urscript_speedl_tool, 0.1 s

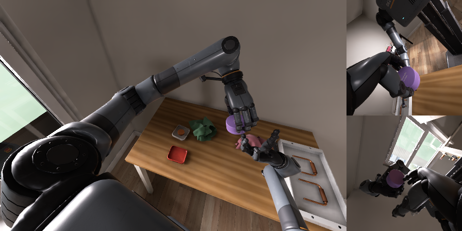R 310 395 270, -31 -93 19, -95 30 -5, 88, tips 17 -5 124, 28 99 125, 6 99 125, -13 40 66. L 225 357 311, 30 94 -13, -8 16 98, 64, tips 16 -6 124, 27 -86 125, 6 -88 125, -16 -81 121. Camera 719, 0 73 69, 100 0 0

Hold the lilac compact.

speedl(in_tool([0.000, 0.000, 0.000, 0.00, 0.00, 0.00]), a=5) # right
rq_move(20) # right
set_thumb([0.000, 0.000, 0.000]) # right
set_index([0.000, 0.000, 0.000]) # right
set_middle([0.000, 0.000, 0.000]) # right
set_ring([0.000, 0.000, 0.000]) # right
speedl(in_tool([-0.183, -0.074, 0.002, 0.15, 0.03, 0.83]), a=5) # left
rq_move(124) # left
set_thumb([0.000, 0.000, 0.000]) # left
set_index([0.000, 0.000, 0.000]) # left
set_middle([0.000, 0.000, 0.000]) # left
set_ring([0.000, 0.000, 0.000]) # left
